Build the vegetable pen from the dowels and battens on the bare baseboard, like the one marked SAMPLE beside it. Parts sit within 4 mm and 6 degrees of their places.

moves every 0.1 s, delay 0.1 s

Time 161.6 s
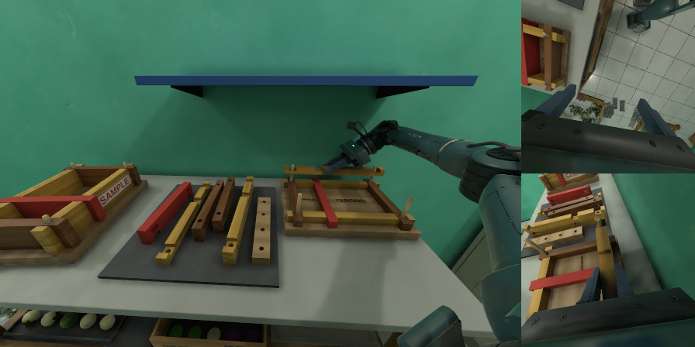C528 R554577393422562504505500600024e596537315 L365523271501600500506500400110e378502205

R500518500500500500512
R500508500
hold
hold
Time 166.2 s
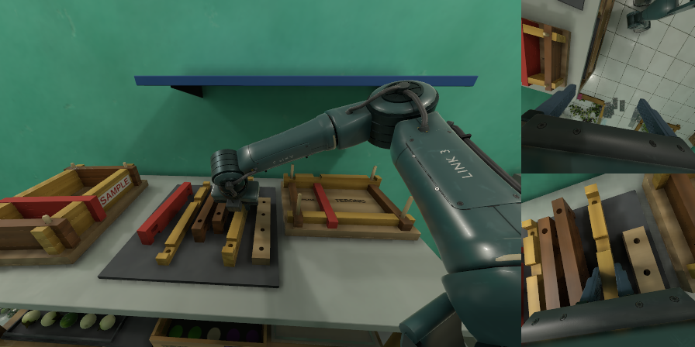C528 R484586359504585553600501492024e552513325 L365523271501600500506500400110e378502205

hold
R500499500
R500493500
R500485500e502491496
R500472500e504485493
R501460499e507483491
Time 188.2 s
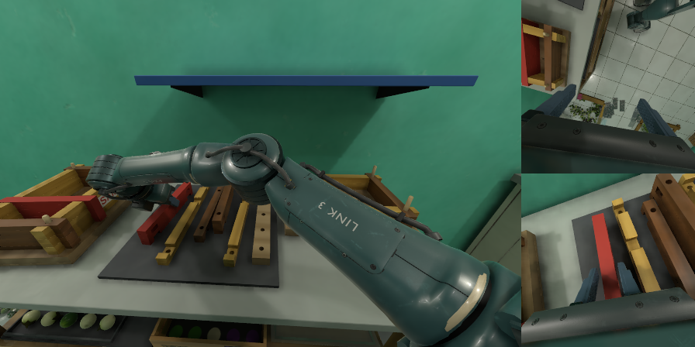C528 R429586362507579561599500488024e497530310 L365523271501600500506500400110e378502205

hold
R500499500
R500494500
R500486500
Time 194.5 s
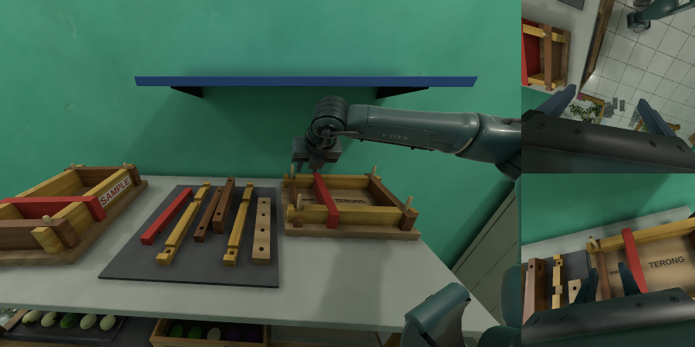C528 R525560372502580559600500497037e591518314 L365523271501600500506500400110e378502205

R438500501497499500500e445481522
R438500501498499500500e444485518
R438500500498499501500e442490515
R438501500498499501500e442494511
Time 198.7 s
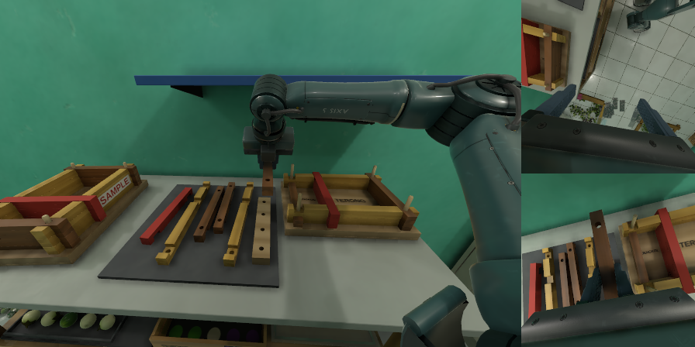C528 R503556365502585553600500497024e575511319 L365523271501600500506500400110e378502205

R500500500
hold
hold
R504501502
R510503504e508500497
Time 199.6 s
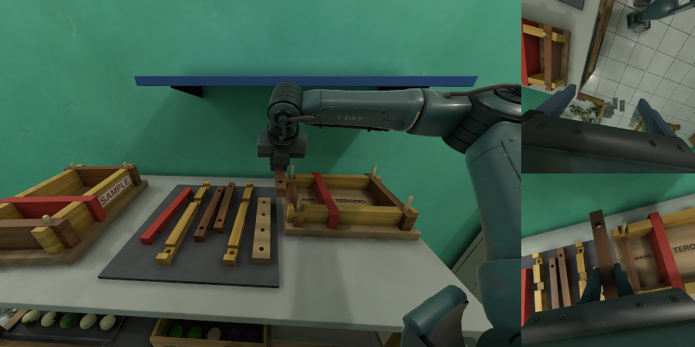C528 R514559370502585553600500496024e585515317 L365523271501600500506500400110e378502205

R530511512
R521510508
R511510504
R504510502
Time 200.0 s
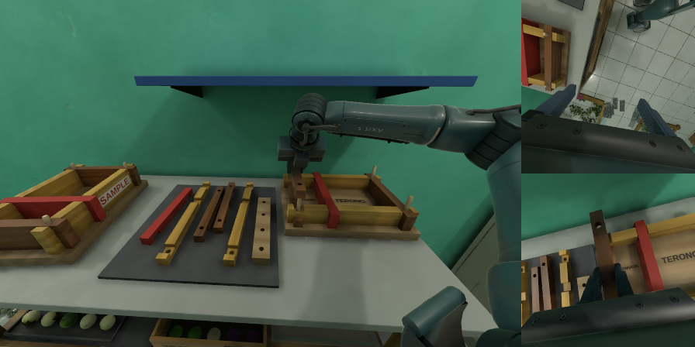C528 R524565374502585553600500496024e592520314 L365523271501600500506500400110e378502205

R501508501
R500507500
R500508499
R500509500
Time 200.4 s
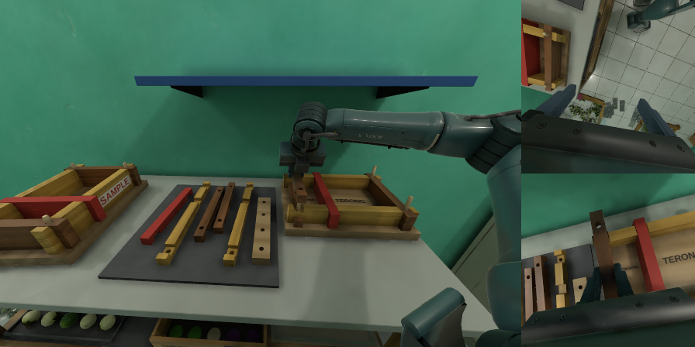C528 R524568374502585553600500496024e592522314 L365523271501600500506500400110e378502205

R500506500
Re500497499
hold
hold
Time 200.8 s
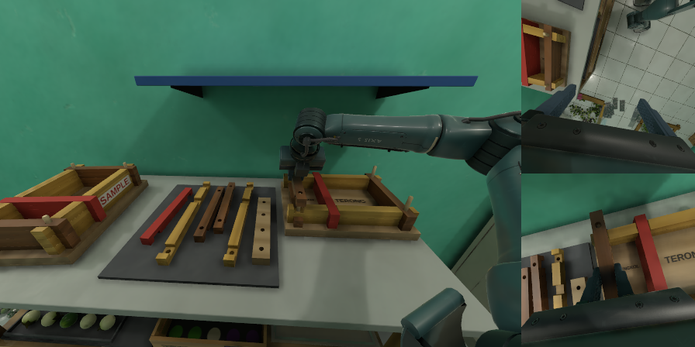C528 R524569374502585553600500496024e592522314 L365523271501600500506500400110e378502205

hold
R500504500
R500509500
R500513500
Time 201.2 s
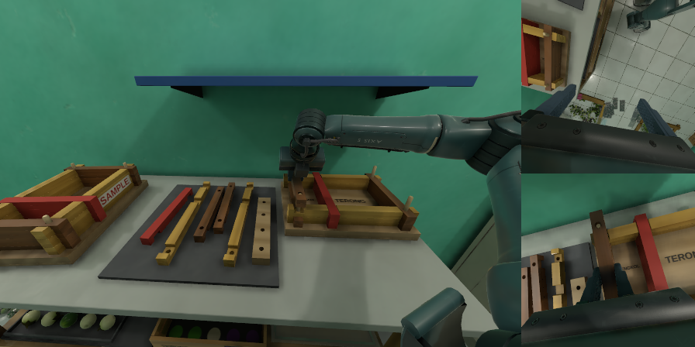C528 R524571374502585553600500496024e592522315 L365523271501600500506500400110e378502205

R500516500
R500517500
R500516499
R500513499
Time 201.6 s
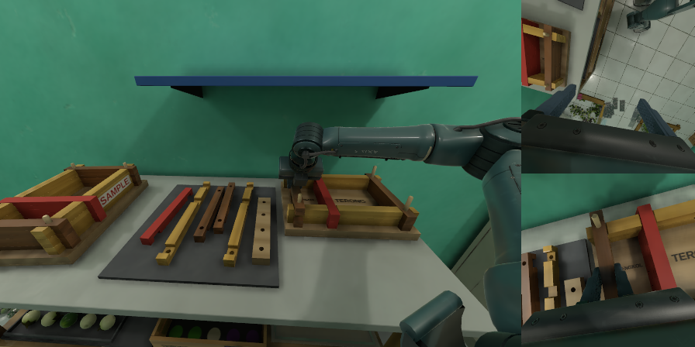C528 R524578374502585553600500496024e593525315 L365523271501600500506500400110e378502205

R500511500
R500506500
hold
hold
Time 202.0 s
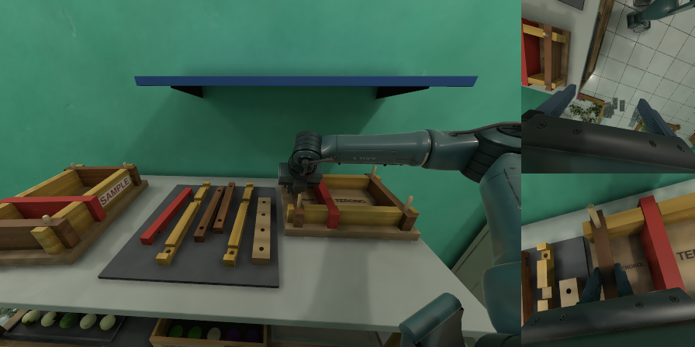C528 R524581374502585553600500496024e593526316 L365523271501600500506500400110e378502205

R500500500500500500513
hold
hold
hold
R500499500
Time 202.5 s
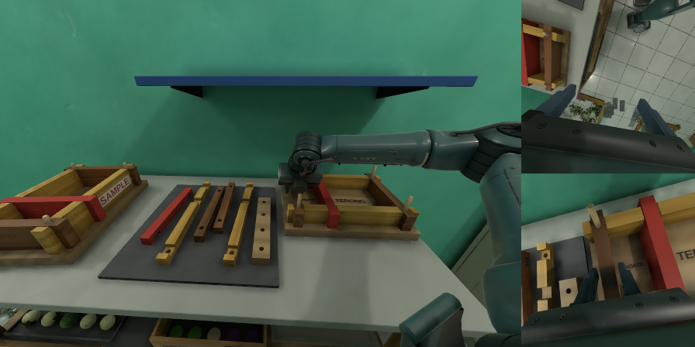C528 R524581374502585553600500496037e593526316 L365523271501600500506500400110e378502205

R500494500
R500486500
R498473500
R495463500501500500500e495484498
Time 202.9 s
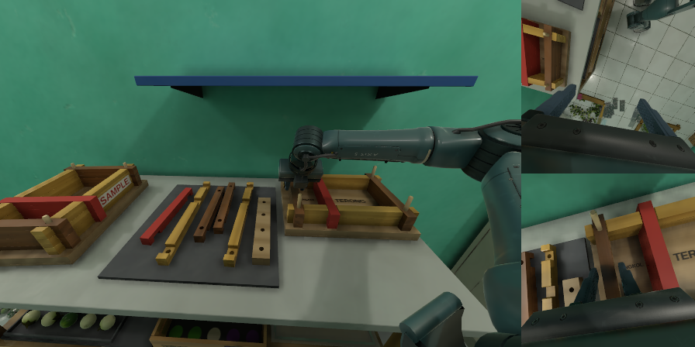C528 R524575374502585553600500496037e592524315 L365523271501600500506500400110e378502205

R485462498502500500500e488480501
R474469497503500500500
R459480497505500500500
R448490495507500499500
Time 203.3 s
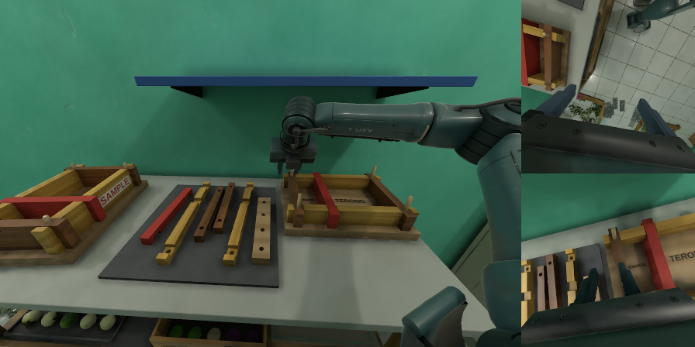C528 R510561372502581558600500496037e583516318 L365523271501600500506500400110e378502205

R442496494507500499500e449484515
R439498494508500500500e445486512
R439499495508500500500e442490509
R439499495508500500500e441494505
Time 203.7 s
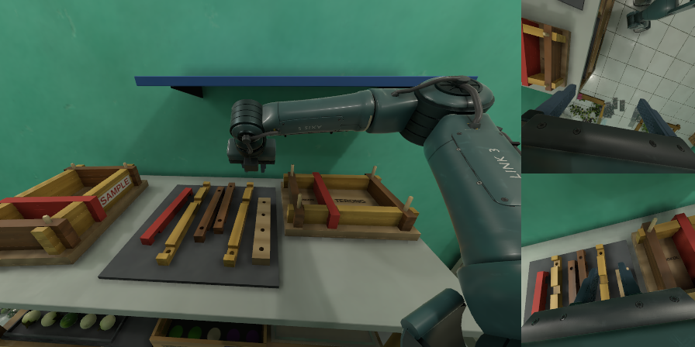C528 R486560370503575566600500496037e559510323 L365523271501600500506500400110e378502205

R439499494508500500500
R440499493507499500500
R441501494507499500500
R445505495507500500500
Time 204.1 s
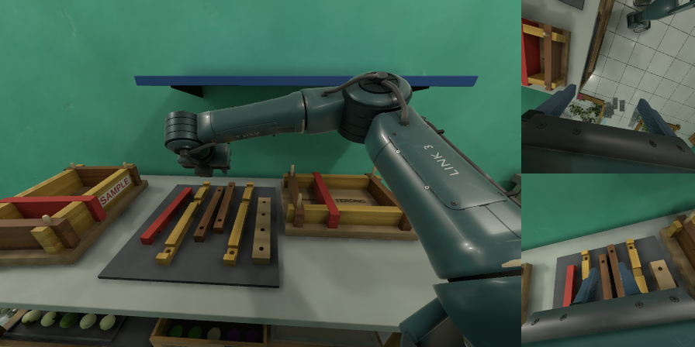C528 R460560367503567574600500496037e533511322 L365523271501600500506500400110e378502205

R455516496506500500500
R468528497505499500500
R483537499
R493539500e488517501
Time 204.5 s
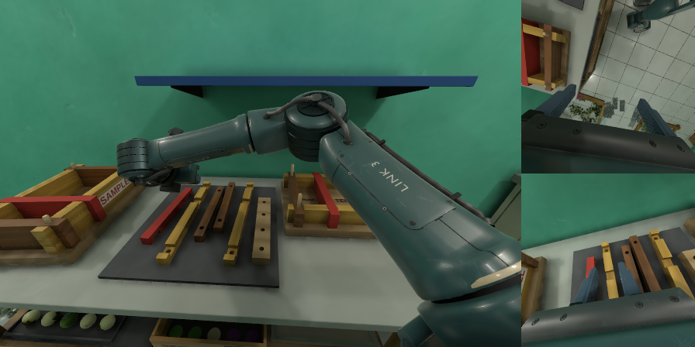C528 R445571365503562578600500497037e517518320 L365523271501600500506500400110e379502205

R498531501
R500520500
R500509500
R500503500500500500500
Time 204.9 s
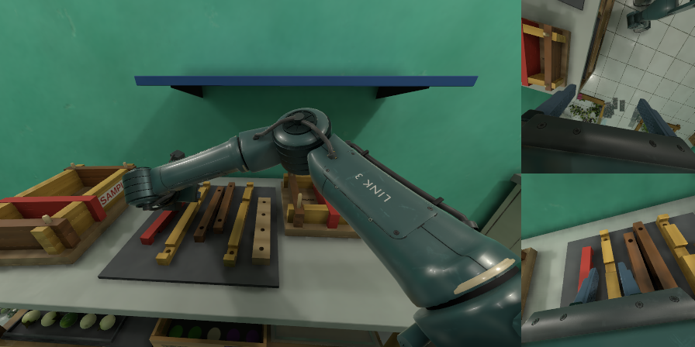C528 R444581365502562578600500497037e515523320 L365523271501600500506500400110e378502205

hold
hold
R501505500
R500511500
R500518501
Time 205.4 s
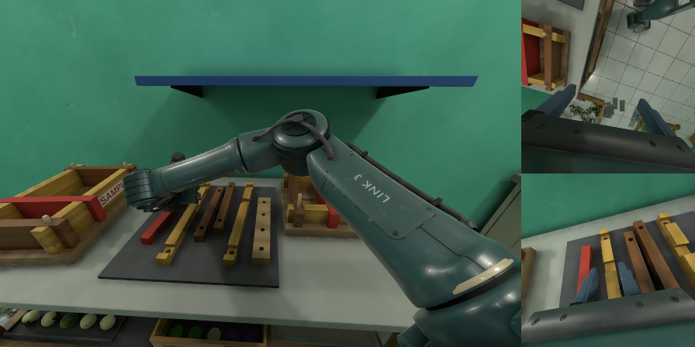C528 R444582365502562578600500497037e514524320 L365523271501600500506500400110e378502205

R500522500
R500520500
R500514500500500500464
R500507500
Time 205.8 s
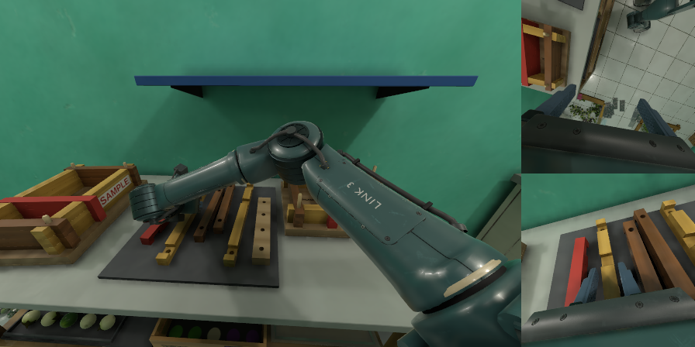C528 R444591365502562578600500497037e513528321 L365523271501600500506500400110e378502205

hold
hold
hold
hold
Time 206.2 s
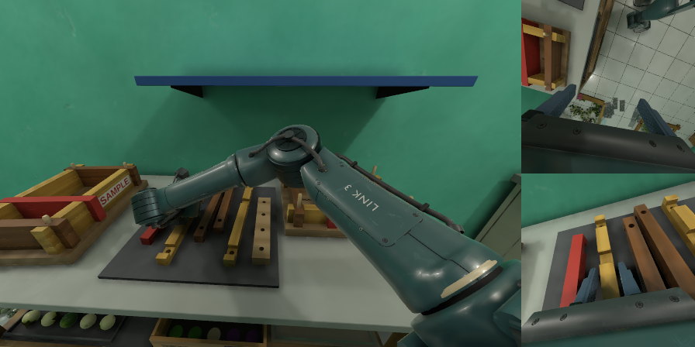C528 R444592365502562578600500497033e513529321 L365523271501600500506500400110e378502205

hold
hold
R500499500
R500493500
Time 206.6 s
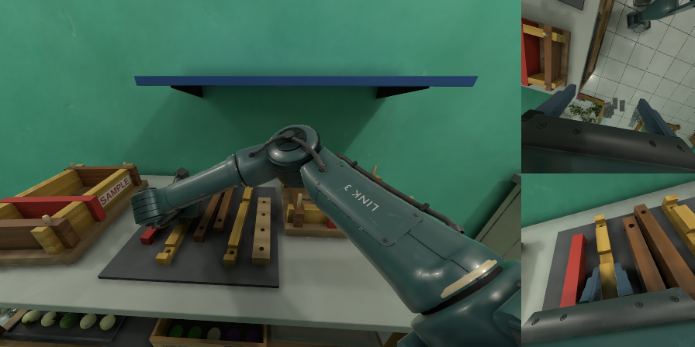C528 R444592365502562578600500497024e513529321 L365523271501600500506500400110e378502205

R500485500
R500473499
R500461499
R501449500
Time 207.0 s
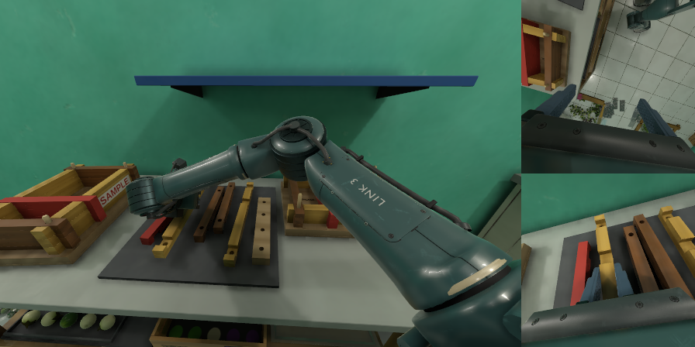C528 R444580365502562578600500497024e515523320 L365523271501600500506500400110e378502205

R504444501
R513449502500498500500e520471497
R524460504500497500500e531474501
R537475506500495500500e545480506
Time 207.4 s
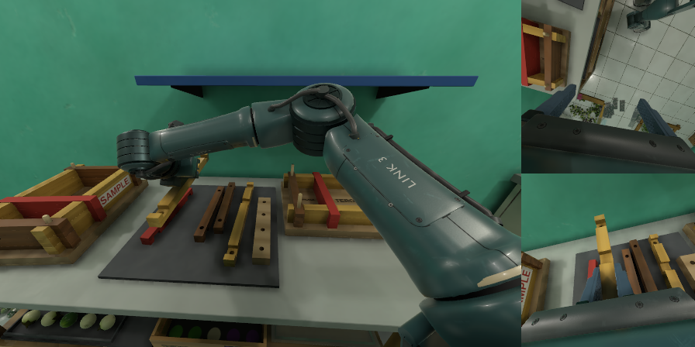C528 R452557367499562578600500500024e524511320 L365523271501600500506500400110e378502205

R548487509500494500500
R555496510500493500500
R557501510500492500500
R558503510500492500500
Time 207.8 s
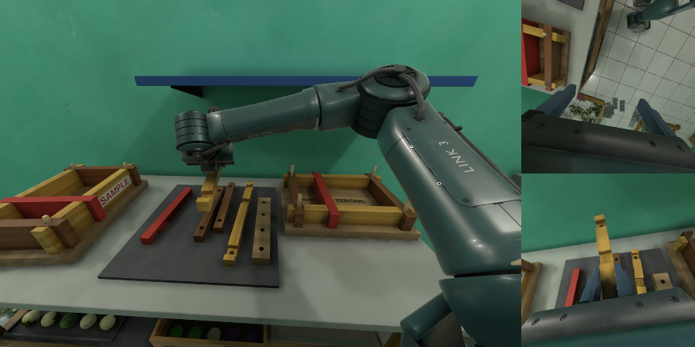C528 R476556371490562578599500512024e552508323 L365523271501600500506500400110e378502205

R559503510499493500500e568509493
R558502510499493499500e568510486
R558503510500492499500e565517482
R558503510500492500500e563523477
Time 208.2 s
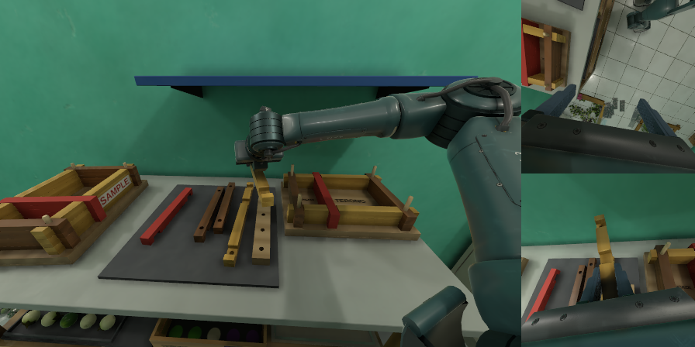C528 R498557375482562576597500523024e582514318 L365523271501600500506500400110e378502205

R558503510499493500500e559528473
R558503509499493500500e554532469
R558502510500492500500e548531465
R558503510500492500500
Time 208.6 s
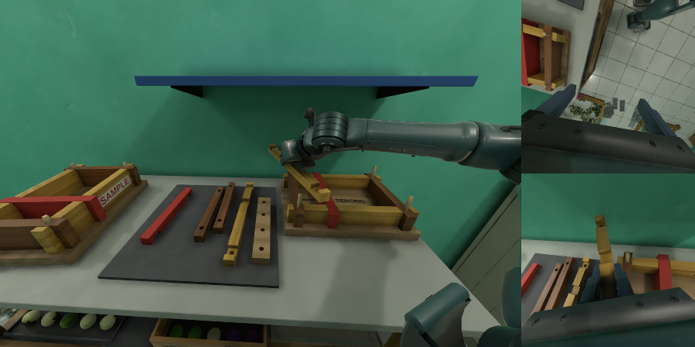C528 R524558379473562573594500534024e606527304 L365523271501600500506500400110e378502205

R557503509500493500500
R551502508500493500500
R542501507500494499500
R529501505500496499500
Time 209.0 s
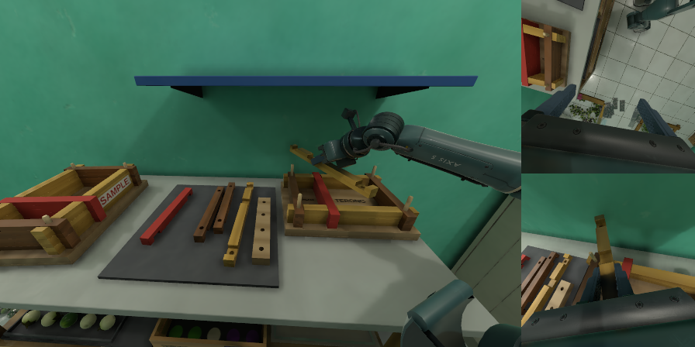C528 R547559383466562570590500544024e617540292 L365523271501600500506500400110e378502205

R517501503500497500500
R508500502
hold
R500500500
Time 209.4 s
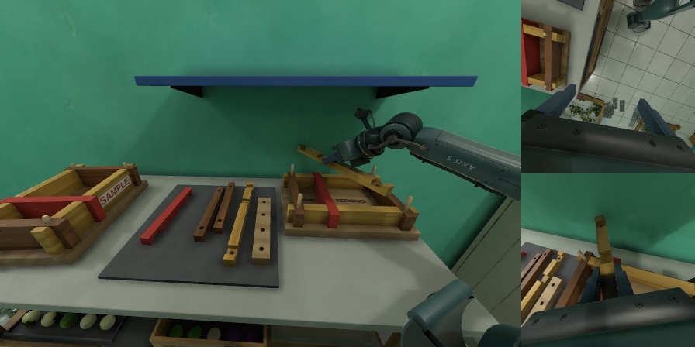C528 R551559384464562569589500546024e618542289 L365523271501600500506500400110e378502205

hold
hold
R500500500500496500500
R500500501500491500500
R500501503500482500500
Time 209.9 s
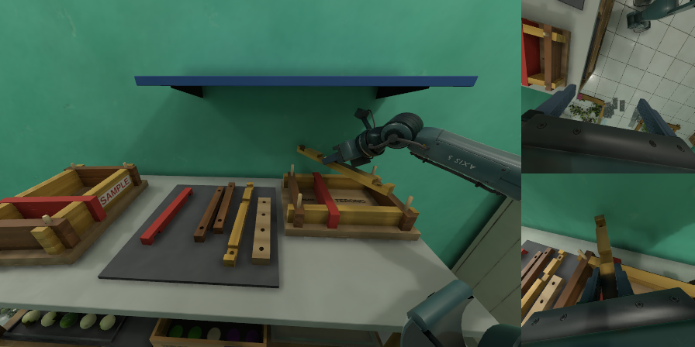C528 R551559384460562567586500552024e618542289 L365523271501600500506500400110e378502205

R500502504500475500500
R500501504500470500500
R501501504500467500500
R502500504501466500500
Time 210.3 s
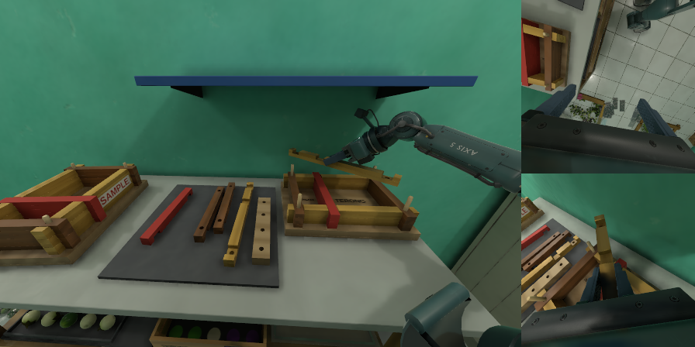C528 R552560386436563543557501582024e616539294 L365523271501600500506500400110e378502205

R502500503501466500500e477480531
R502500502501469500500
R503499503501474501500
R503502502501483501500
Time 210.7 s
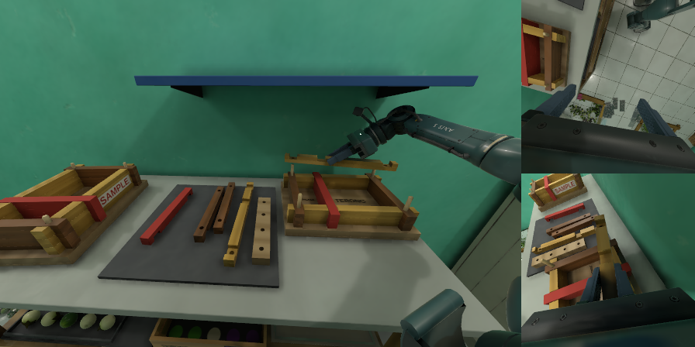C528 R553561387423563510514501599024e604532307 L365523271501600500506500400110e378502205

R501504501501491500500
R501503500501496500500
hold
hold
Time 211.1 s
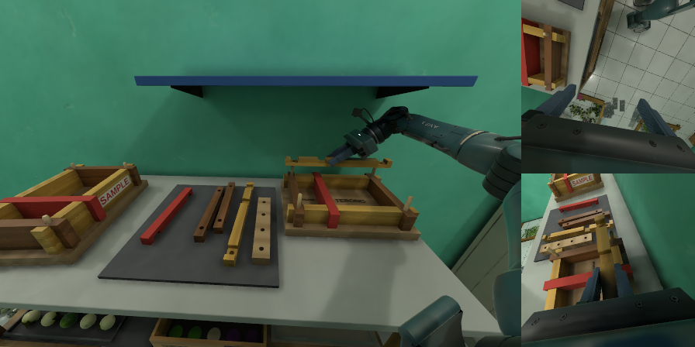C528 R553562388422562504505500600024e601532310 L365523271501600500506500400110e378502205

hold
R501500505
R501501510
R500502512
R500502511
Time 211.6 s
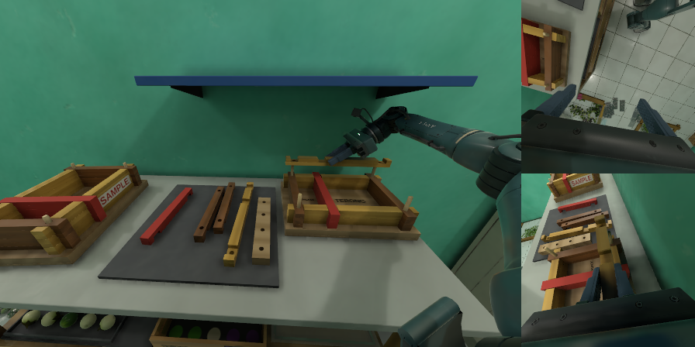C528 R554563391422563504505500600024e597532313 L365523271501600500506500400110e378502205

R500503507
R500505503
R500507500
R500508500
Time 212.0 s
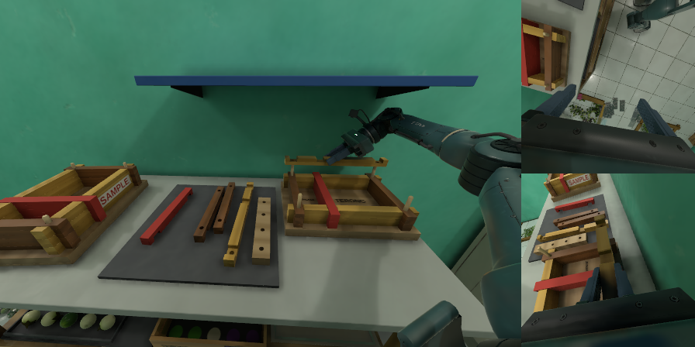C528 R554564393422563504505500600024e595533315 L365523271501600500506500400110e378502205

R500506500
hold
hold
hold
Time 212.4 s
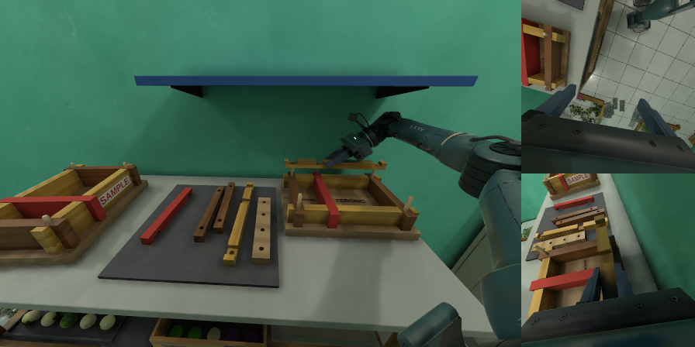C528 R554567393422563504505500600024e596533315 L365523271501600500506500400110e378502205

R500503500
R501508499
R501515499
R500519500e501503499
R500516500
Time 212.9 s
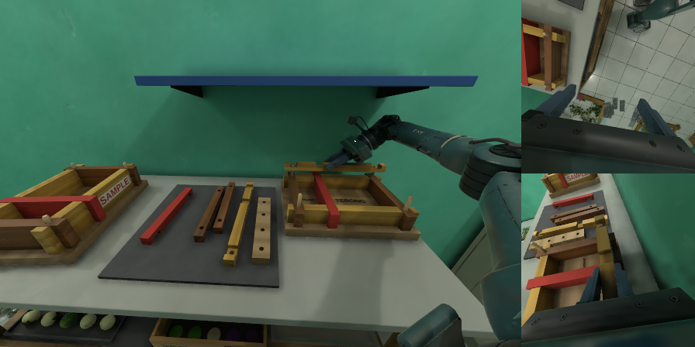C528 R554572392422563504505500600024e596535315 L365523271501600500506500400110e378502205

R500511500500500500512
hold
hold
R500500500
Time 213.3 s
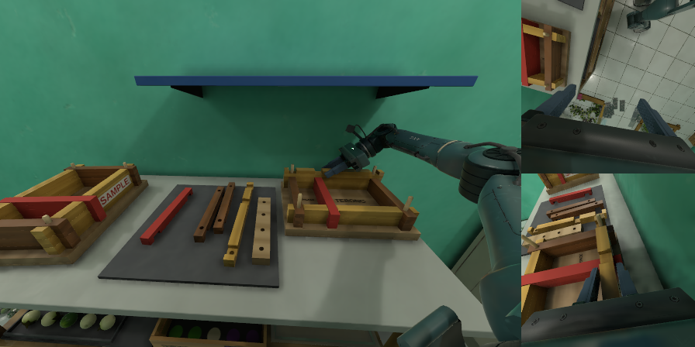C528 R554575392422563504505500600036e596535315 L365523271501600500506500400110e378502205

hold
hold
R500495500
R500487500500500500503
R499477499500501500500
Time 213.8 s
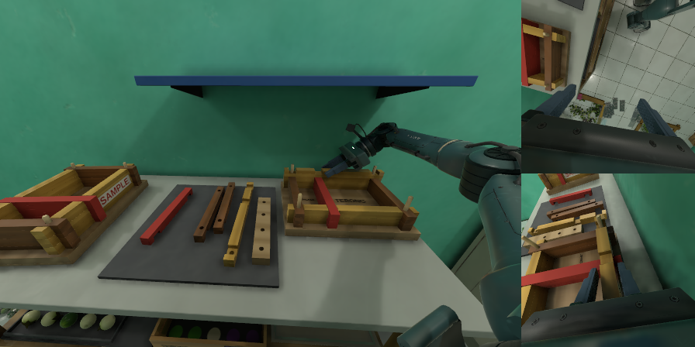C528 R554573392422563504505500600036e596535315 L365523271501600500506500400110e378502205

R497471498500502499500
R491476496499506498500
R483485494499511497500
R475494490499516496500
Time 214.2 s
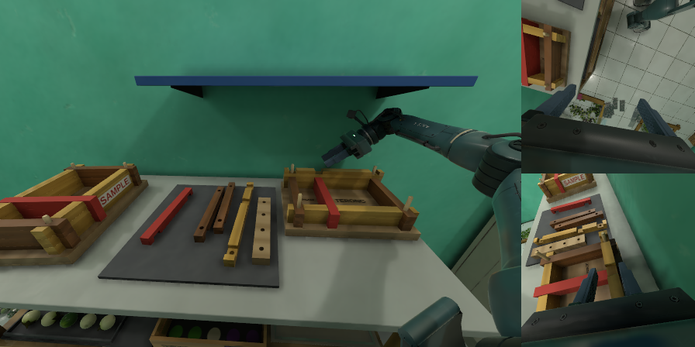C528 R550563391425565511514500599039e601531310 L365523271501600500506500400110e378502205

R468499487499521496500
R463501485498524495500
R460502483497526495500e508491488
R460502482497526495500
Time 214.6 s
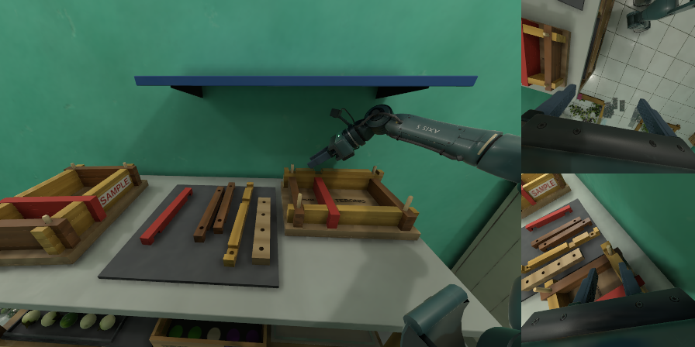C528 R534563385437570534547500588039e608529302 L365523271501600500506500400110e378502205

R462501482497525496500
R464501483496524497500e486480509
R464501484496525497500e479482516
R464502483496526496500e471483522
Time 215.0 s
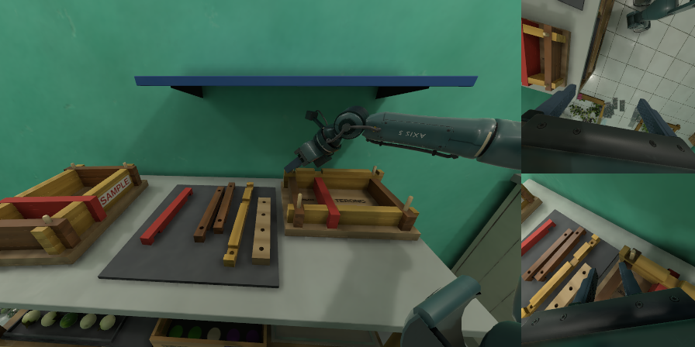C528 R517563377457575550576500565039e602521306 L365523271501600500506500400110e378502205

R462502481495528497500e460476524
R458500479494531498500
R455500477494532498500
R457502477494530499500
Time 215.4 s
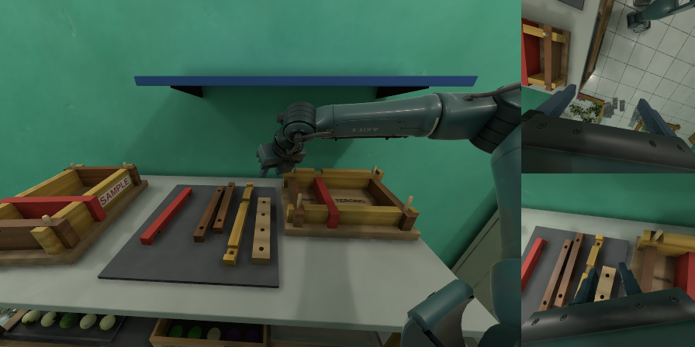C528 R499563368484581557596500527039e579508316 L365523271501600500506500400110e378502205

R462508479495526500500
R470516484496520500500e448490508
R479525488497514500500e461499506
R488532493498509501500e475508507
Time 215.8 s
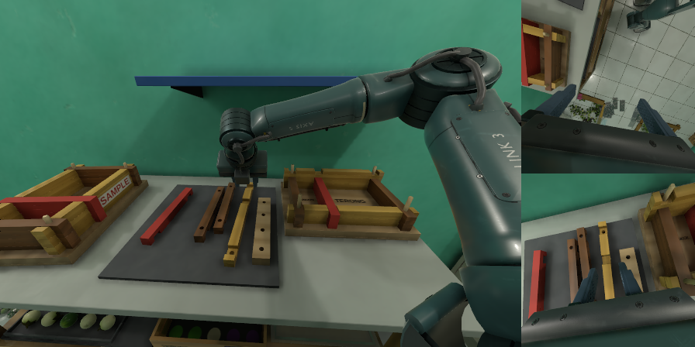C528 R485570360502584554600500496039e556503320 L365523271501600500506500400110e378502205

R494533497e486512508
R498524499500501500500
R500514500
R500506500
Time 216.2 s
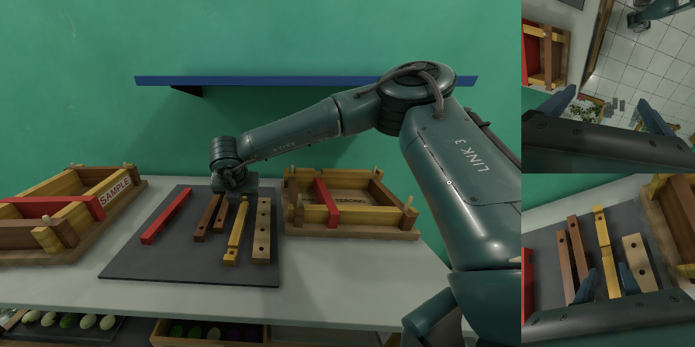C528 R484581359504585553600500492039e552507322 L365523271501600500506500400110e378502205

hold
hold
R500505500
R500511501
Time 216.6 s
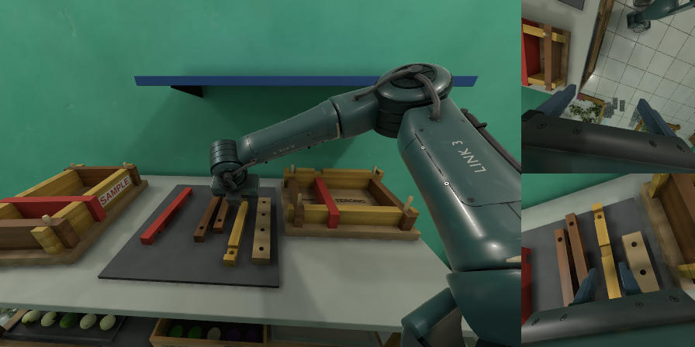C528 R484582359504585553600500492039e552508323 L365523271501600500506500400110e378502205

R500518501
R499522500
R500520500
R500514500499500500462
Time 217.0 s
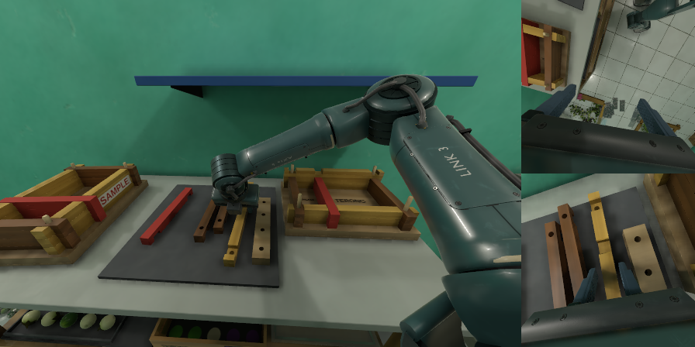C528 R484590359504585553600500492039e550512325 L365523271501600500506500400110e378502205

R500507500
hold
hold
hold
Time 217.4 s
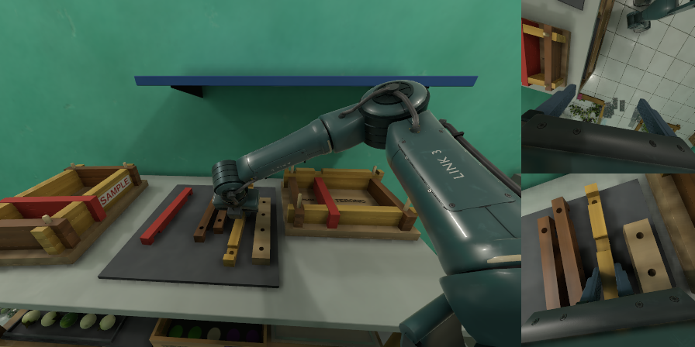C528 R484592359504585552600500492024e550513325 L365523271501600500506500400110e378502205

hold
R500498500
R500494500
R500487500
R500475500e504486493
R500463499
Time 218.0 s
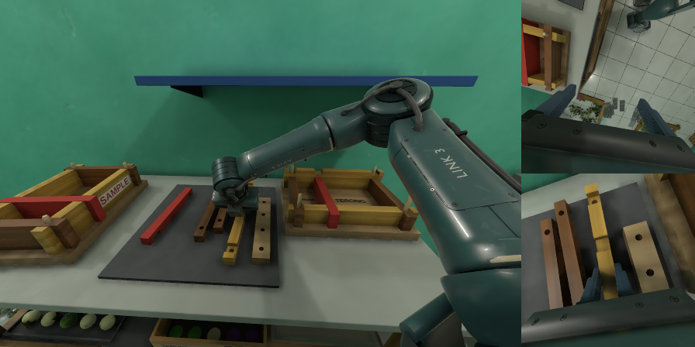C528 R484588359504585552600500492024e551510324 L365523271501600500506500400110e378502205

R501453499
R505448499500499500500
R513453497500497500500
R522464495500495500500
